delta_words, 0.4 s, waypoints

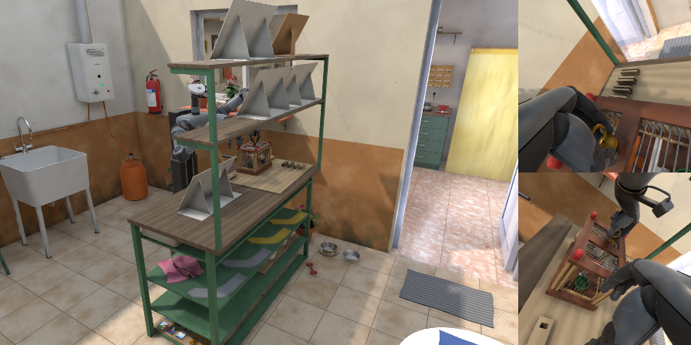R -171 683 2302, -1 100 0, 69 0 73, 70, tips 16 3 124, 28 90 125, 6 90 125, -13 40 66. L -33 711 2511, 0 100 0, -92 0 -38, 16, tips 15 -30 123, 25 -63 124, 6 -62 123, -14 -43 57. Base. Camera 1857, 0 36 93, 100 0 0

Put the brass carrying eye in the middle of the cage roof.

R right 0 tipaway 0 open 1t500500500i500500500m500500500r500500499 L left 1 down 1 cw 48 close 15t502483495i499508498m500507498r500501500 B500500500
